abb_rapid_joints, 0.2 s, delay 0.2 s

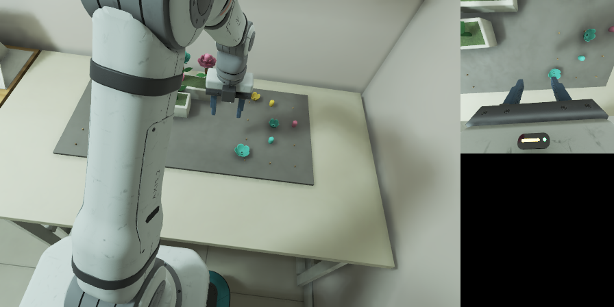R joints 14 26 110 -1 47 -15, 527 -120 148, -4 0 -100, 2 -100 0, 57. Torso joints 495. Base. Camera 13 -130 738, 54 -2 -84, 9 -99 8
MoveAbsJ [14.2,25.6,110.3,-0.6,46.5,-15.2], vmax, fine, tool0;
g_MoveTo 57.3;
Set_torso [495.3];
Set_base [0.0,0.0,0.0];

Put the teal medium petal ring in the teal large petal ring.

MoveAbsJ [21.9,29.3,116.7,-0.3,34.4,-23.2], vmax, fine, tool0;
Set_base [0.1,0.0,0.0];
